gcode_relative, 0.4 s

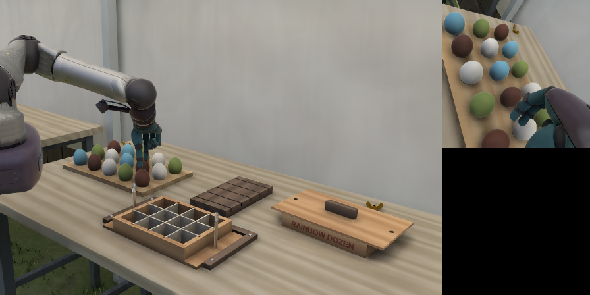R 419 224 93, 0 -1 -100, 32 95 -1, 51, tips 15 14 124, 23 79 125, 6 80 125, -10 40 66, -21 39 59. Base. Camera 153 -1003 515, 37 88 -29, 93 -37 3

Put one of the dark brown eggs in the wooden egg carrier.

G91 G1 X0.1 Y1.2 Z-3.1 A-0.2 B-0.1 C1.7 S50.5
